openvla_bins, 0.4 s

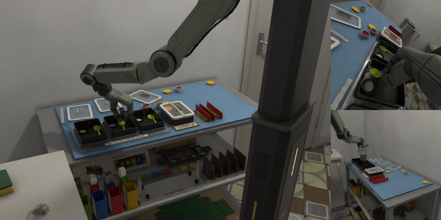R -194 41 1513, -2 90 44, 96 -10 25, 0, tips 20 47 147, 22 68 148, 8 53 86, -13 48 76. Base. Camera 1599, 1 -89 -45

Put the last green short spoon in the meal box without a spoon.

128 126 128 126 76 109 27 128 119 130 127 135 129 128 129 130 128 128 130 128 128 128
